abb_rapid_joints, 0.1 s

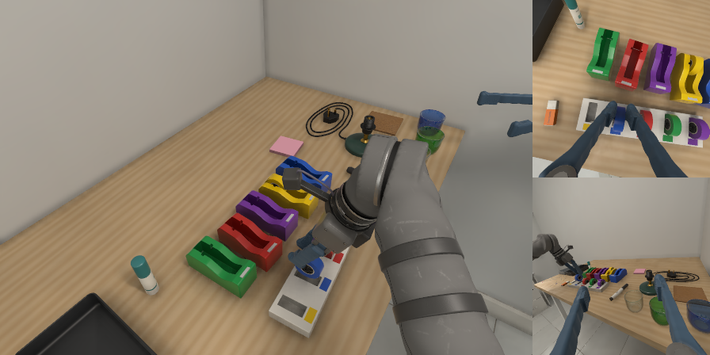R joints -1 23 -19 124 -111 56 -67, 427 8 181, 34 94 -7, 94 -34 -2, 124. L joints -43 43 41 140 76 -113 -91, 281 529 88, 31 28 -91, 68 -73 0, 17. Camera -24 672 562, 72 -20 -66, -29 -96 -3
T_ROB_R: MoveAbsJ [-1.2,22.8,-18.6,123.8,-111.1,55.8,-66.8], vmax, fine, tool0;
T_ROB_R: g_MoveTo 124.0;
T_ROB_L: MoveAbsJ [-42.9,42.7,40.7,140.3,75.8,-112.7,-90.5], vmax, fine, tool0;
T_ROB_L: g_MoveTo 17.3;

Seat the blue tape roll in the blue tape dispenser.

T_ROB_L: MoveAbsJ [-41.2,50.6,41.4,142.6,80.9,-116.7,-81.6], vmax, fine, tool0;
T_ROB_L: g_MoveTo 8.5;
